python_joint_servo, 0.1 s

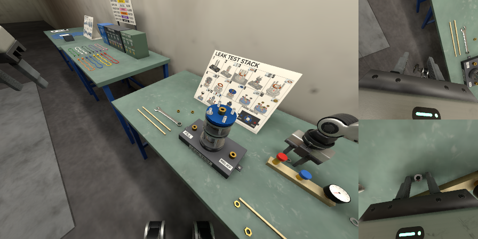R joints 101 83 -129 100 86 -62 -102, 348 -458 812, -1 0 -100, -87 -49 1, 39. L joints 142 77 -117 108 -82 98 41, 404 392 1122, 27 5 -96, 20 -98 0, 49. Torso joints 406. Base. Head 0 46. Camera 120 0 1281, 70 0 -72, 0 -100 0
right.servo_j([1.763, 1.455, -2.254, 1.752, 1.501, -1.089, -1.772])
right.gripper.move(0.039)
left.servo_j([2.475, 1.337, -2.035, 1.889, -1.436, 1.702, 0.717])
left.gripper.move(0.049)
torso.move(0.406)
base.move(0.000, 0.000, 0.000)
head.move(-0.001, 0.800)

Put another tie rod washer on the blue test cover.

right.servo_j([1.760, 1.453, -2.255, 1.750, 1.502, -1.086, -1.773])
right.gripper.move(0.019)
left.servo_j([2.474, 1.336, -2.036, 1.888, -1.436, 1.702, 0.718])
head.move(0.000, 0.800)
